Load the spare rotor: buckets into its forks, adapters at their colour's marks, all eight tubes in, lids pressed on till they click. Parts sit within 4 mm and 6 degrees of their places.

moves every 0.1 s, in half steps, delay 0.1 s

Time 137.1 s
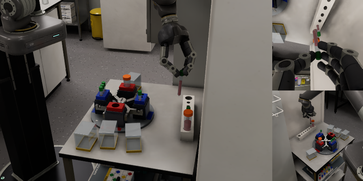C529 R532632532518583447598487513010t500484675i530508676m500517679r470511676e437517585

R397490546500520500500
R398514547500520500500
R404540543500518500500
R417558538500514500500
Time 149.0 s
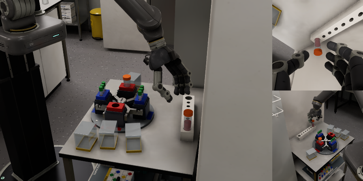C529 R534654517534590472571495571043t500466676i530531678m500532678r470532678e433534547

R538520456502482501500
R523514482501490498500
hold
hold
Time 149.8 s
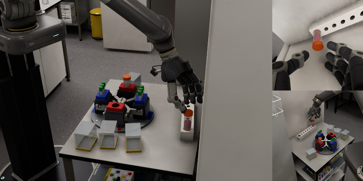C529 R541658509536590478561495579043t500466676i530531678m500532678r470532678e434542541

R500536500
R500528500
R500518500
R500508500
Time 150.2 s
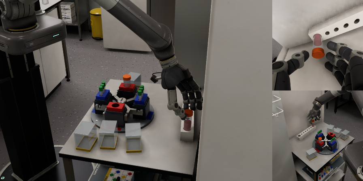C529 R541665509536590478561495579043t500466676i530531678m500532678r470532678e437546540

hold
hold
R500500500t500504500i500496500m500495500r500496500
R500502500t500510500i500495500m500489500r500490500
Ri500495500m500495500
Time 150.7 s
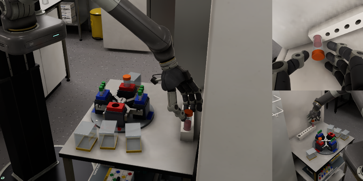C529 R541666509537590478561495579042t500466676i530531678m500531678r470531678e437546540

Rt500504500i500495500m500494500r500495500
Rt500498500i500495500m500499499r500497500
Rt500502500i500499500m500497499r500499500
Rt500507498i500499499m500496498r500498499
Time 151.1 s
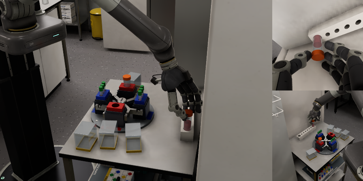C529 R541666509537590478561495579032t500471676i530524678m500526679r470523678e437547540

Rt500512497i500498499m500495499r500496499
Rt500512496i500497498m500493498
R500492500t500510497i500497499m500491498r500496499
R500478500i500497499m500489497
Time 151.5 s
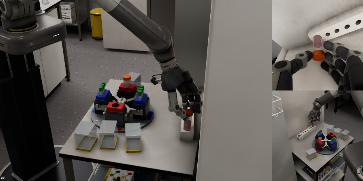C529 R541666509536590478561495579029t500476675i530523677m500528679r470519677e437547540

R498438499i500498500m500488497
R494402501500504500500
R480388507500516500500r500499500
R463396517503526500500
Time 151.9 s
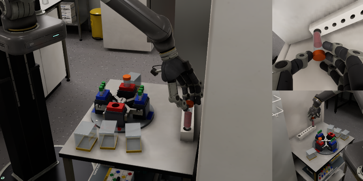C529 R541654509537590477562495578029t500476675i530520676m500528679r470517676e433539542

R438416524503536500500
R414438529500542500500
R402460535500544500500e458426564
R396478537502548501500
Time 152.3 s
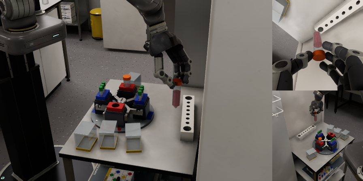C529 R525633515530590468582493557029t500476675i530520676m500528679r470517676e422516557

R391496537502550501500
R393504538502548501500
R393514538502546501500
R394522536500546500500
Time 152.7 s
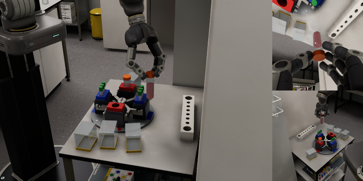C529 R504632522519590461596492528029t500476675i530520676m500528679r470517676e416508567

R394528536500542500500
R400532535502534501500
R424530526502522501500
R451526516502512501500
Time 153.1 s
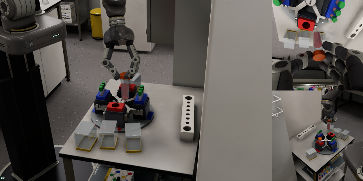C529 R481638530508590457600490498029t500476675i530520676m500528679r470517676e411502576

R477516508500506503500
R493506502499502502500
hold
hold
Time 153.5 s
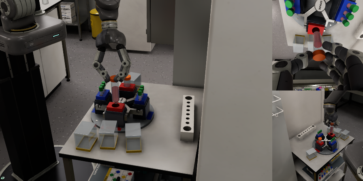C529 R474641532505590457599491492029t500476675i530520676m500528679r470517676e411502577

R497508500
R496520502503500500500
R497532500
R498540499e526518482
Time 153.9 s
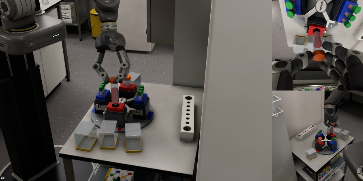C529 R474643532505590458599491492029t500476675i530520676m500528679r470517676e412503577

R500546500
R500546500t500507498m500487496
R499544502
R500542500
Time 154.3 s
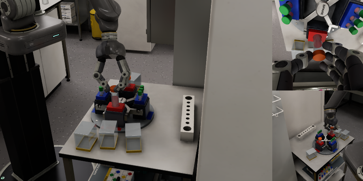C529 R473653532505591458599491492029t500476675i530520676m500528679r470517676e419507573

R500532500
R500520500
hold
hold
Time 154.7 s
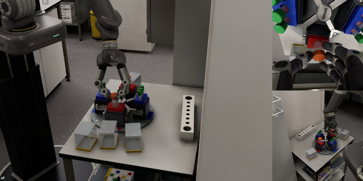C529 R473661532505591458599491492029t500476675i530520676m500528679r470517676e424511572

hold
R500500500
Rt500506499m500490498
Rt500502499m500497499
R500502500t500499500i500501500m500501500r500501500
Rt500498500i500502500m500502500r500503500
R500496500t500496500i500504500m500503500r500504500
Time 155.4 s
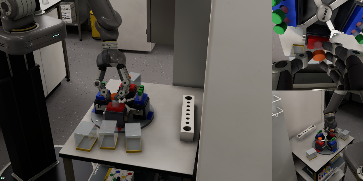C529 R473661532505591458599491492031t500475675i530520676m500530679r470517676e425511572

R498482499t500495500i500505500m500504500r500505500
R500468507t500487500i500514501m500510499r500516501
R510468547t500480500i500521501m500517499r500524501
R522478591t500479500i500523501m500517499r500525501
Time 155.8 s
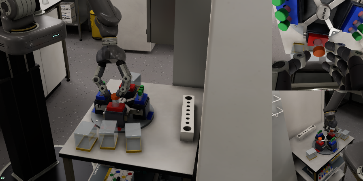C529 R474656534505591458599490492046t500467676i530529677m500536679r470527677e422509573

R529494613504504501500m500510500
R528508620512510501500m500504500r500509500
R529516619520516503500
R529520619529520501500e525520483
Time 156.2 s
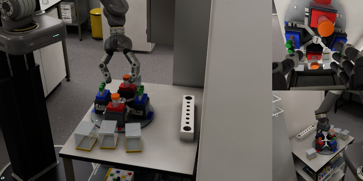C529 R480656559503593463599491486076t500450675i530548678m500549678r470548678e424508580

R531524617534524500500
R527528615536526499500
R529534613535524496500
R527540609531522495500
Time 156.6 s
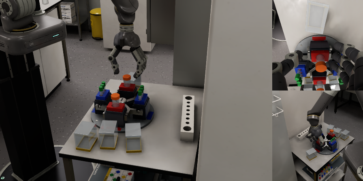C529 R487663589499599489594498465077t500449675i530549678m500549678r470549678e432515576

R521542580522516497500
R513538547512508497500
R506522519
R501508506
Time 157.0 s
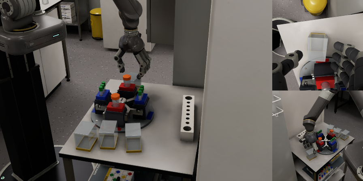C529 R490670602500600499591500458077t500449675i530549678m500549678r470549678e438520576

hold
hold
hold
hold
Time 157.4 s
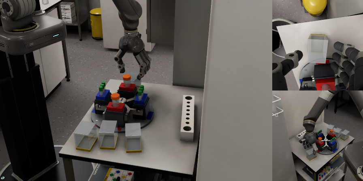C529 R490670602500600500591500458077t500449675i530549678m500549678r470549678e438521576

R498518499t500509501i500492501m500492500r500492501
R501536498t500512501i500488501m500488500r500488501
R501538498t500512500i500488500m500488500r500488500
R500530500t500512500i500488500m500488500r500488500
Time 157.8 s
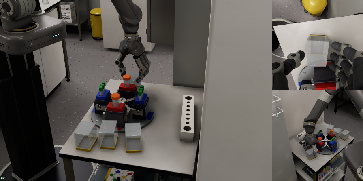C529 R490675602500600500591500458061t500457676i530541679m500541678r470541679e441523577

R498518499t500503499i500498499m500498499r500498499
R500508500t500511497i500495499m500496499r500495499
Rt500523493i500490497m500491497r500490497
Rt500530490i500485496m500486497r500485496
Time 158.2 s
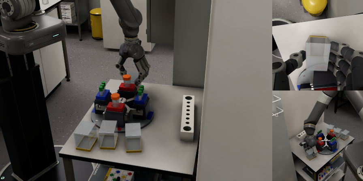C529 R490678602500600500591500458051t500462675i530536678m500536678r470536678e443525577

R500504500
Rt500530491i500483497m500484497r500483497
R500500500
R500482500
R500458497t500530490i500483496r500483496
R497420490500506500500e447454484
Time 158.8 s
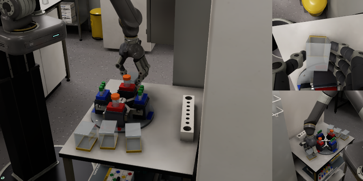C529 R490677602500600499591500458049t500463675i530536678m500536678r470536678e442525577

R496392485500514500500e429440485
R497400478500534500500
R496424475500556500500
R496442472500564500500
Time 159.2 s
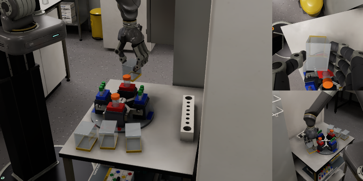C529 R489657598501600499584499446049t500463675i530536678m500536678r470536678e429513576

R495450466500564500500
R493458462500564500500
R492464460500564500500
R493468455499564502500
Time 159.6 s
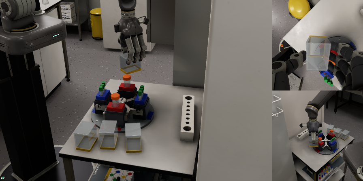C529 R488645590501600499542498409049t500463675i530536678m500536678r470536678e418505580

R492474450499564502500
R492480444500564500500
R491488438500560500500
R492500444500544500500
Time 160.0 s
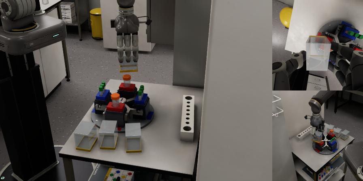C529 R486640580500600499499499400049t500463675i530536678m500536678r470536678e415503581

R494510458499526502500e502506484
R497508478497512500500
hold
R500498500500500500500
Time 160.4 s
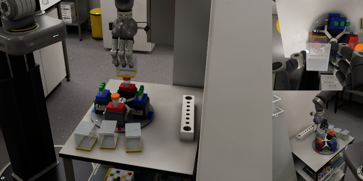C529 R485641571499600498475498403049t500463675i530536678m500536678r470536678e414503578

R500500500
hold
hold
hold
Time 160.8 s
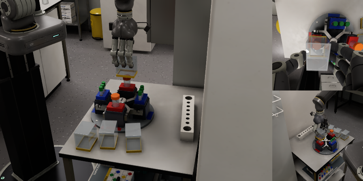C529 R485641571499600498475498403049t500463675i530536678m500536678r470536678e414503578

R499510502
R497522500
R497538500
R499550502
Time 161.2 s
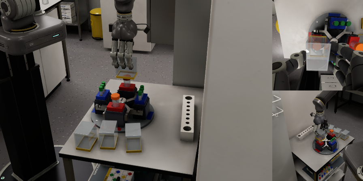C529 R485643571499600498475498403049t500463675i530536678m500536678r470536678e416504578

R499556502
R500554500
R500542500
R500532500
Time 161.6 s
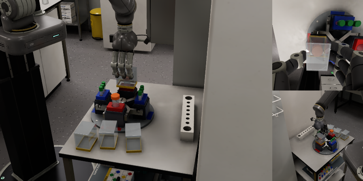C529 R485656571499600499475498403049t500463675i530536678m500536678r470536678e425510575

R498524499
R497520500
R498520499
R500526500
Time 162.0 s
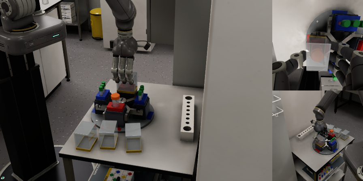C529 R484660571499600498475498403049t500463675i530536678m500536678r470536678e426512574

R500526500
hold
hold
R500512500t500515497i500492499m500492499r500492499
R500500500500500500500t500500501i500499500m500499500r500499500
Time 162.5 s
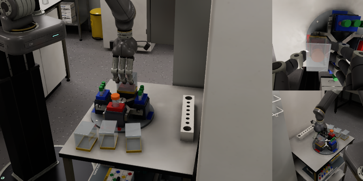C529 R485661571500600498475498403049t500463675i530536678m500536678r470536677e427512575

R500498500t500499500i500501500m500501500r500501500
R500498500t500498500i500503500m500503500r500502500
R500494500t500497500i500504500m500504500r500503500
R500486500t500492500i500508500m500508500r500508500
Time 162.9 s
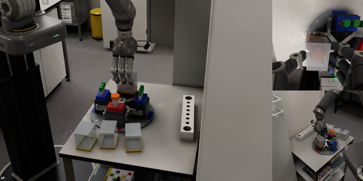C529 R484660571500600498475498403054t500461675i530538678m500538678r470538678e426511575

R498470496t500482500i500515500m500515500r500516500
R496454485t500479500i500520500m500519500r500520500
R490446450500498500500i500515500m500515500e456478482
R481448414502496501500t500491500
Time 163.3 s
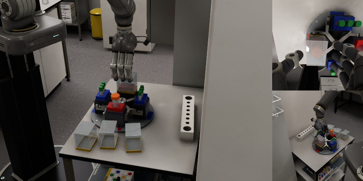C529 R484654570500600498475498403081t500447676i530552678m500551678r470552678e422508576

R475460392502494501500
R474472387502494501500
R474486387500494500500
R474496384500494500500
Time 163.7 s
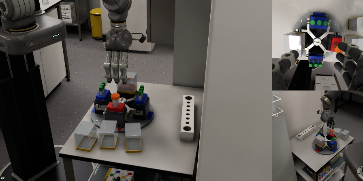C529 R479644548500600499479499402098t500438676i530560678m500560678r470560678e412505568

R474508384502492501500
R475520385500492500500
R476538391500494500500
R478556402500494500500e503546428
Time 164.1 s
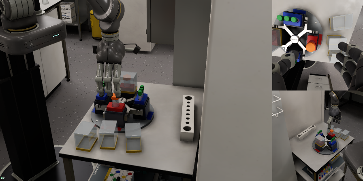C529 R473647519500600500486500401098t500438676i530560678m500560678r470560678e410512553

R482578420498494499500
R487592441498494499500
R494582468
R498558489
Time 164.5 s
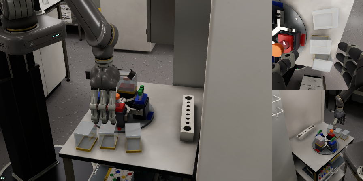C529 R469662504500600501490501401098t500438676i530560678m500560678r470560678e413522541

R500530500498500499500
hold
hold
hold
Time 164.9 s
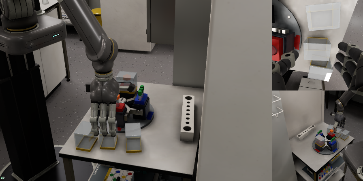C529 R469670502500600500490500400098t500438676i530560678m500560678r470560678e415527538

R502518501t500506500i500496500m500496500r500495500
R502536501t500514500i500488500m500488500r500488500
R500538500m500488500r500488500
R500530500t500509500i500488500m500488500r500488500
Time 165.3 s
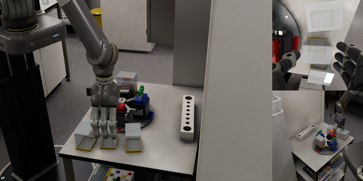C529 R469675502500600500490500400084t500446676i530553678m500553678r470553678e417529537

R499518502t500499500i500495500m500495500r500495500
R499508502t500506500m500498500
Rt500519497i500494499m500493499r500493499
Rt500532493i500488498m500487498r500487498
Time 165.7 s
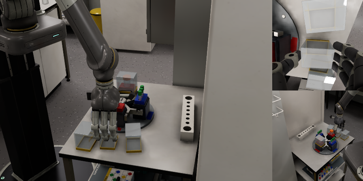C529 R469678502500600500490500400074t500450676i530547678m500547678r470547678e418531536

Ri500487498m500486498r500486498
R500502500t500533492i500482497m500481497r500481497
R500500500
R500484500500498500500
R500462500500494500500
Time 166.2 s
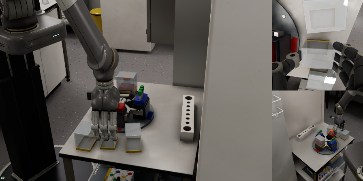C529 R469679503500600500490500400071t500452675i530546678m500547678r470547678e418531536

R499432504500476500500
R501414508500454500500
R502416514500444500500
R504426518500442500500e459464515
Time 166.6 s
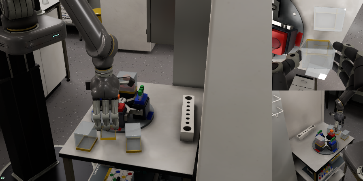C529 R469663504500600499515499401071t500452675i530546678m500547678r470547678e410521541

R506434522500442500500e462470514
R505438526500444500500
R506444532502444501500
R507448538502442501500
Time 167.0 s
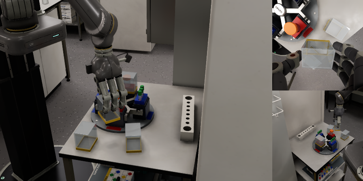C529 R470650508501600499552498415071t500452675i530546678m500547678r470547678e404515544

R507454545500442500500
R508458553500444500500
R513470567500444500500
R514486572500446500500
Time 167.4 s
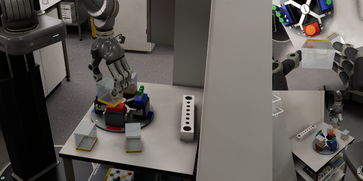C529 R472639518501600499584498446071t500453675i530546678m500547678r470547678e399509550

R510508557502460501500
R507524535502478501500
R504520515500490500500
hold
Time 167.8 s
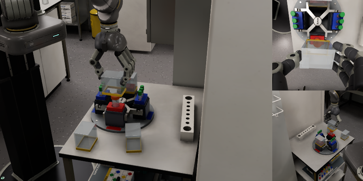C529 R474640531501600499597498474071t500453675i530546678m500547678r470547678e400508552

R499500502
hold
R501500498
hold
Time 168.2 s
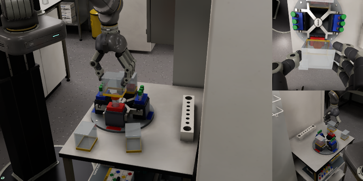C529 R474641531502600499597498475071t500453675i530546678m500547678r470547678e400508552

R499504502
R499516502502498501500
R499530502e511516478
R500544500e516522475
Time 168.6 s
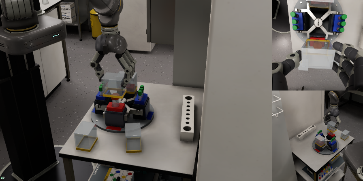C529 R474643532501600500597499476071t500453675i530546678m500547678r470547678e402510550

R499554502
R502556501
R500548500
R500538500
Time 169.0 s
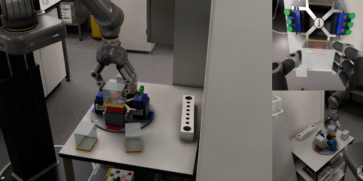C529 R474654532501600500597499476071t500453675i530546678m500547678r470547678e406515546

R499528502
R500522500
R500518500
R500524500
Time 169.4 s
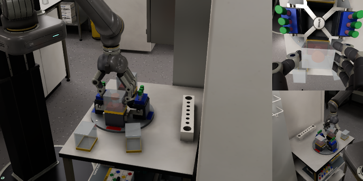C529 R474660532501600500597499476071t500452675i530546678m500547678r470546678e409518544

R500526500
R500524500
hold
hold
R500512500t500517497i500491499m500491499r500491499
